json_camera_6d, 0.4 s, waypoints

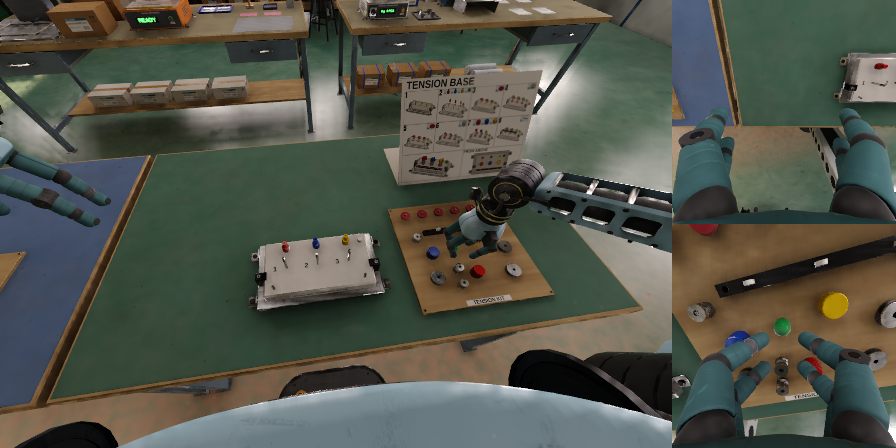R 314 59 602, 0 58 81, 100 5 -4, 29, tips 18 -23 131, 19 23 131, -19 23 131, -19 -23 131. L -401 -15 329, 0 58 81, 99 -11 8, 112, tips 19 66 131, 19 -66 131, -19 -66 131, -19 66 131. Base. Camera 570, 0 -58 -81
{"right": {"position": [0.314, 0.059, 0.602], "rotation": [0.068, -0.812, 0.580, 0.998, 0.055, -0.039], "gripper": 0.029, "thumb": [0.018, -0.023, 0.131], "index": [0.019, 0.023, 0.131], "middle": [-0.019, 0.023, 0.131], "ring": [-0.019, -0.023, 0.131]}, "left": {"position": [-0.401, -0.015, 0.329], "rotation": [-0.132, -0.807, 0.576, 0.991, -0.107, 0.077], "gripper": 0.112, "thumb": [0.019, 0.066, 0.131], "index": [0.019, -0.066, 0.131], "middle": [-0.019, -0.066, 0.131], "ring": [-0.019, 0.066, 0.131]}, "base": [0.000, 0.000, 0.000]}

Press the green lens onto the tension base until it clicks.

{"right": {"position": [0.312, 0.063, 0.608], "rotation": [0.068, -0.812, 0.580, 0.998, 0.055, -0.039], "gripper": 0.029, "thumb": [0.018, -0.022, 0.131], "index": [0.019, 0.022, 0.131], "middle": [-0.019, 0.023, 0.131], "ring": [-0.019, -0.023, 0.131]}, "left": {"position": [-0.401, -0.015, 0.329], "rotation": [-0.132, -0.806, 0.576, 0.991, -0.107, 0.077], "gripper": 0.112, "thumb": [0.019, 0.066, 0.131], "index": [0.019, -0.066, 0.131], "middle": [-0.019, -0.066, 0.131], "ring": [-0.019, 0.066, 0.131]}, "base": [0.000, 0.000, 0.000]}
